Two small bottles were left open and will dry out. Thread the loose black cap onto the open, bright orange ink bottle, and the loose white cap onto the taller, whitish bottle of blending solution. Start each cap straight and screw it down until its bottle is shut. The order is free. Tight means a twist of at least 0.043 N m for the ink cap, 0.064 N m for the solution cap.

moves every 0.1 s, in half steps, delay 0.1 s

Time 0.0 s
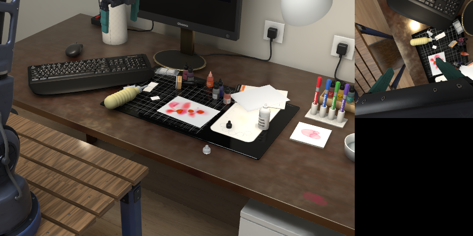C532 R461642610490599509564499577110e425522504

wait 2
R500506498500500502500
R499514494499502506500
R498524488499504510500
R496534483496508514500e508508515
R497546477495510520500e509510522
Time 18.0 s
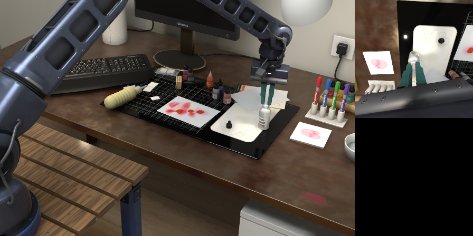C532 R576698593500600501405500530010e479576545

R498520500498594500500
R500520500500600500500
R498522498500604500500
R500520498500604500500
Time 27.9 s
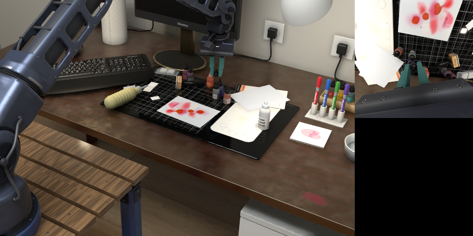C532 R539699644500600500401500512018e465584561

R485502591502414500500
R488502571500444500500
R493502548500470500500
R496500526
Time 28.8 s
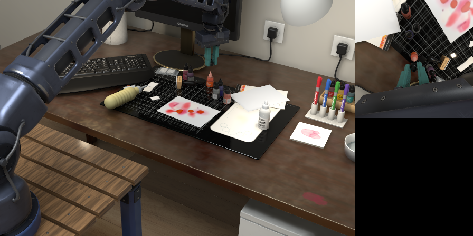C532 R536700662500600500411500455018e469598566

R498526498
R500538498
R500546498
R500544498
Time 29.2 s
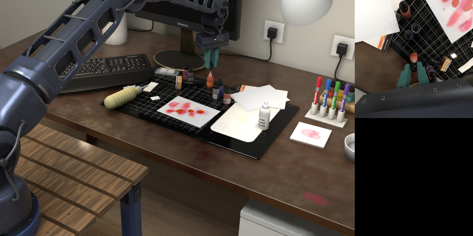C532 R536703662500600500411500455018e469599566

R500534498
R500524500500502500500
R500516500500520500500
R500512500500546500500
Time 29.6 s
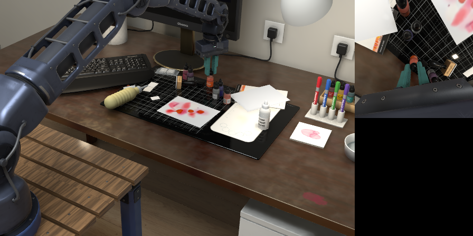C532 R536709662500600500411500455018e470602567

R500506500500584500500
R500506500500616500500e469508522
R500506500500638500500
R500506500500648498500
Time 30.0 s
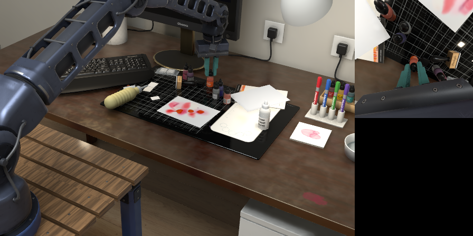C532 R536710662499600500400499490018e468603569

R500506500500650500500
R500506500500652500500
R500506500500652500500e464516525
R500506500500652500500e460518527
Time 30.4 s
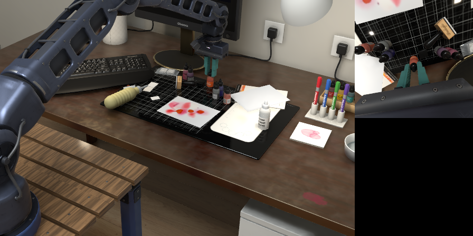C532 R536710662499600500425499566018e463604572

R500506500500652498500
R500506500500652498500
R500506500500652500500
R500506500500652500500
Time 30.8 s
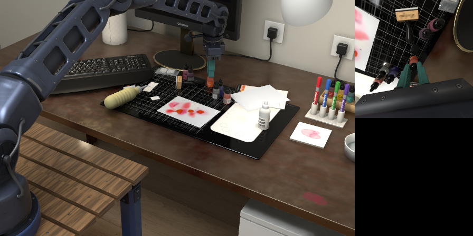C532 R536710662500600500499500600018e456606576

R500506500500654500500
R500506500500654500500e467526521
R500506500500654500500
R500506500500652500500
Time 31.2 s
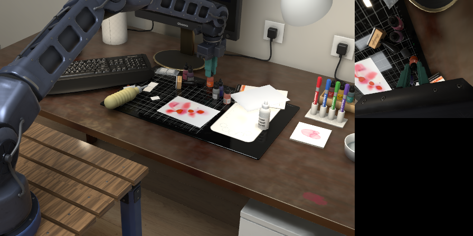C532 R536710662500600500574500567018e452609579

R500506498500652500500
R500506498500648500500
R500506500500626500500e476526515
R500506500498598500500
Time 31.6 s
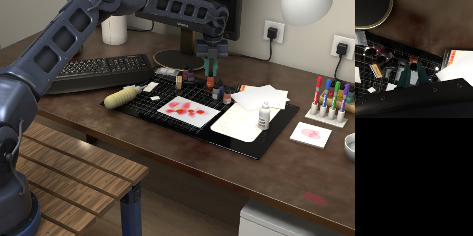C532 R536710662500600501600500490018e448612582

R500506500498560500500
R500506500498532500500
hold
hold
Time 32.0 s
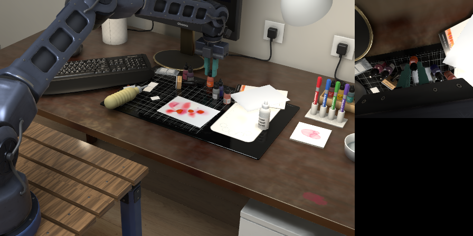C532 R536710662500600500586500449018e446615583

hold
hold
R498504498500500500510
R498502498500500500509
hold
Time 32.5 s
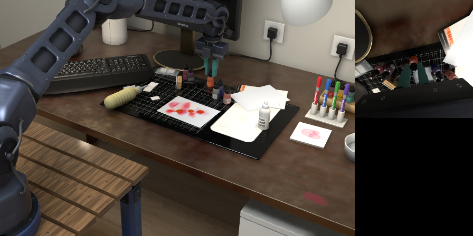C532 R536710662500600500585500448018e446616583

R500500500500496500500
R500498502500472500500
R500496500500444500500
R500496500500406500500
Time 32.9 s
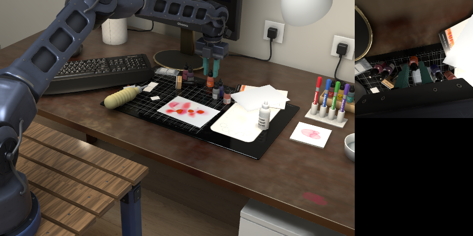C532 R536710662500600500589500454027e446615583

R500494500500378500500
R500494500500358500500e518476486
R500494500500350500500
R500496500500348500500
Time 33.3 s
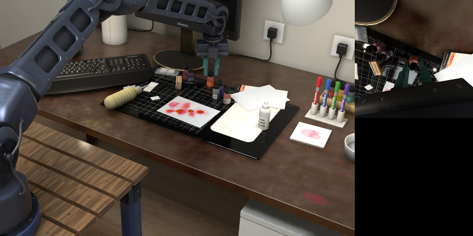C532 R536710662500600500598500518027e449612581

R500494502500348500500
R500492500500348500500
R500494500500348500500e527478482
R498494500500348500500e527480482
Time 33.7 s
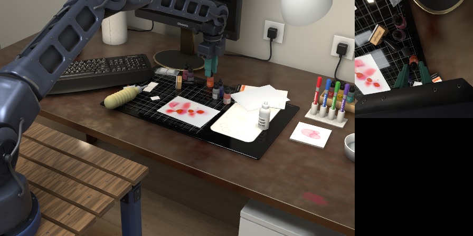C532 R536709662500600500552500586027e453608578

R500494500500348500500e529482480
R500494500500346500500e531482478
R500494500500346500500
R500494500500348500500
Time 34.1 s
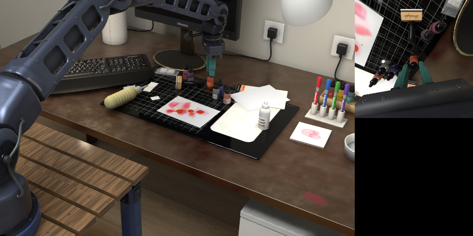C532 R536708662500600500470500595027e457605575

R500494500500348500500
R500498500498348500500
R500500500498348500500e533494479
R500500500500348500500e531496480
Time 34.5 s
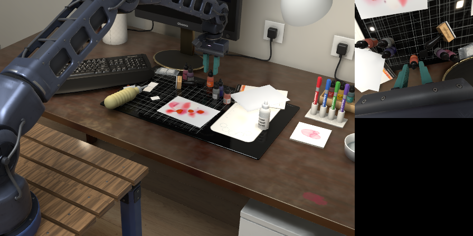C532 R536708662500600500409500541027e463602571

R500500500500352500500
R500500500500372500500
R500498500500402500500
R500498500500440500500
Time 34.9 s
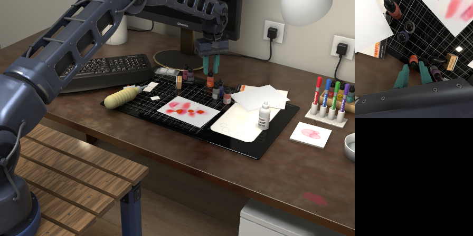C532 R536708662500600500407500464027e468601568

R500498500500470500500
hold
hold
hold
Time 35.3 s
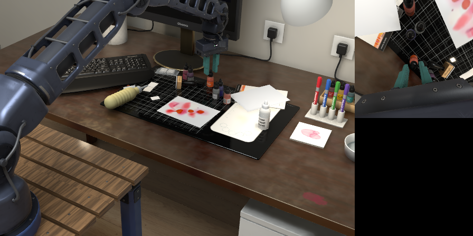C532 R536708662500600500415500447027e470601567

hold
R500500500500500500473
hold
hold
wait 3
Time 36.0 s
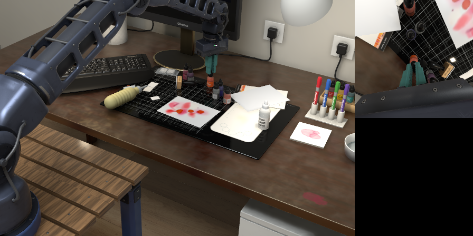C532 R536708662500600500415500447009e470601567

R500502500
R500508500
R500514500
R498518500
R498520500
R498522500
R498524500
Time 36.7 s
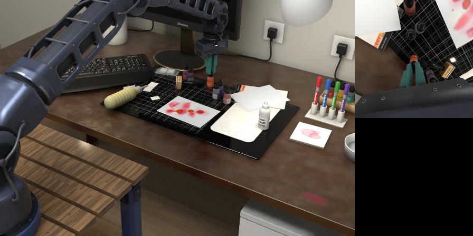C532 R536708662500600500415500447009e470601567

hold
R498524498500514500500
R498524498500538500500
R498524498500566500500
R500526498500586502500
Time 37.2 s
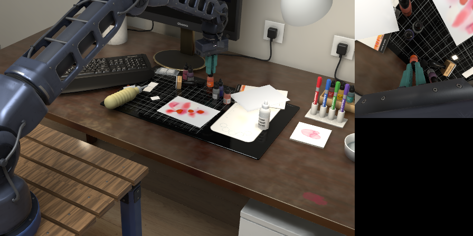C532 R536708662500600500410501456009e470601567

R500524498500596502500
R498524500500584502500
R498524500500564500500
R498526498500548500500
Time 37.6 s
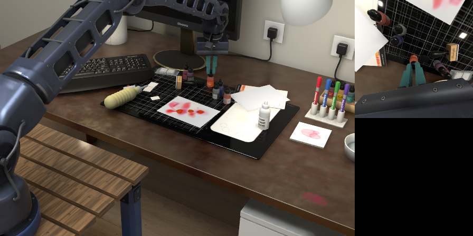C532 R536708662500600500400500503009e468602569

R498526498500538500500
R498526498500536500500
R498524498498534500500
R498526498498534500500
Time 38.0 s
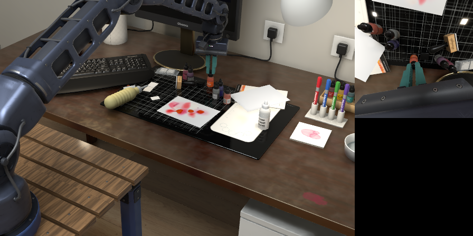C532 R536708662500600501403500525009e466602570

R498526498498534502500
R498526498500534502500
R498524498500534502500
R498526498500534500500
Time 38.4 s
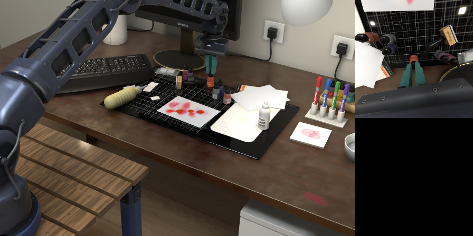C532 R536708662500600501409500542009e465602571

R498526498498534500500
R498526498498534500500
R498526498500534502500
R498526498500534502500
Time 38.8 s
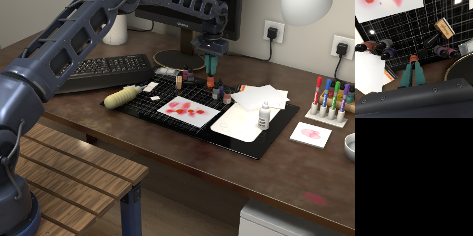C532 R536708662500600500419500558009e463603571

R498526498500534502500
R498526498498534500500
R498526498498534500500
R498526498500534500500
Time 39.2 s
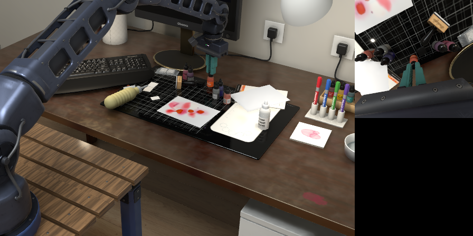C532 R536708662500600500431500572009e463603572

R498526498500534500500
R498526498500534502500
R500500500500496500500
hold
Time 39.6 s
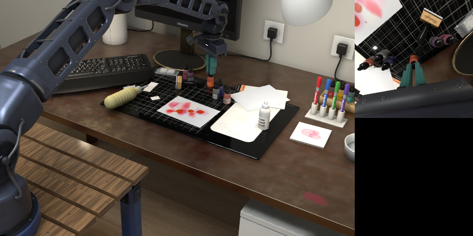C532 R536708662500600501445500584009e461603573

hold
hold
hold
R500502500
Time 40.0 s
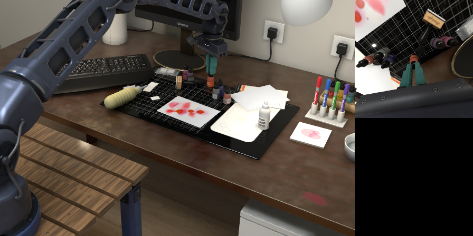C532 R536708662500600501438500579009e462603572

R500508500
R500514500500504500500
R500518500500522500500
R500520500500544500500
R500522500500560500500
R500522500500570500500
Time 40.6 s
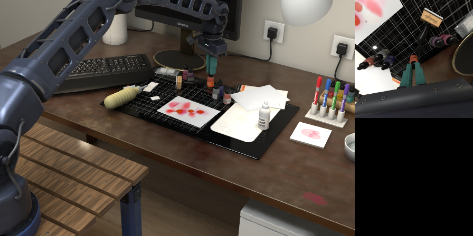C532 R536708662500600501446500584009e462603573

R500524500500580500500
R500524500500592500500
R500522500500600500500
R500522500500602500500
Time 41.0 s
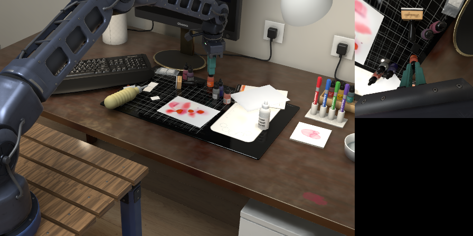C532 R537708662500600500485500599009e459605574

R500524500500604500500
R498524500500604500500
R500524500500604498500
R500522500500604498500
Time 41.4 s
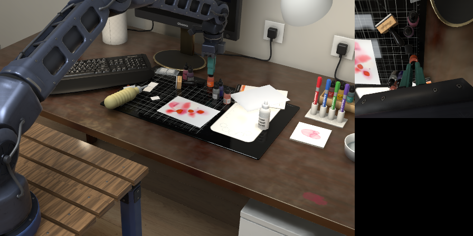C532 R537708662500600500540500592009e456607576

R500522500500598500500
R500524500500588500500
R500524500502580500500
R500522500500576498500
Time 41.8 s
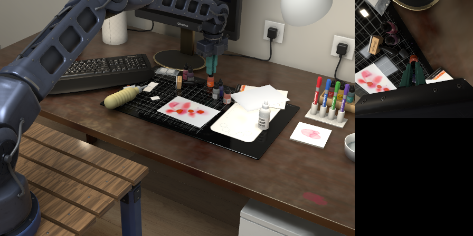C532 R537708662500600499582500557009e454609578

R500522498500564498500
R500524500500550500500
R500524498500536500500
R500524500500528500500
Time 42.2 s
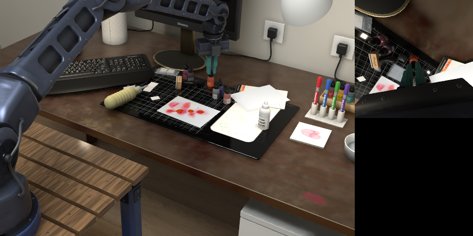C532 R537708662500600500597500524009e452610579

R498522500500526498500
R500500500500500500500
hold
hold
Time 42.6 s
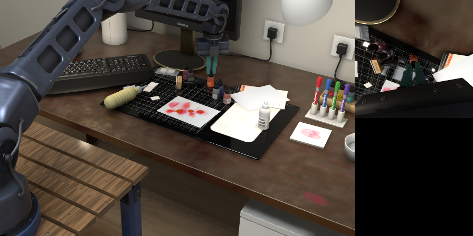C532 R536708662500600500599500511009e451610579

hold
hold
hold
R500506500
R500510500
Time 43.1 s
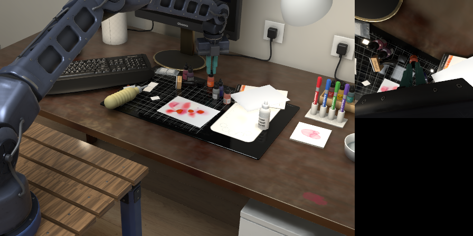C532 R537708662500600500599500516009e452609579

R500516500
R500520500
R500522500500506500500
R500522500500514500500
R500522500500522500500
R500522500500528500500
R500522500500526500500
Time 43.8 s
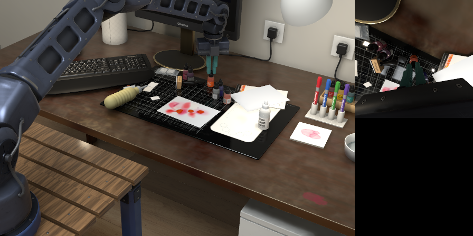C532 R537708662500600500599500511009e452610579

R500522500500520500500
R500524500500514500500
R500522500500512500500
R500522500500510500500
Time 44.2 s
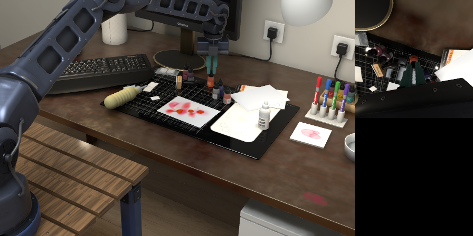C532 R537708663500600500600500499009e452611580

R500500500500498500500
hold
hold
hold
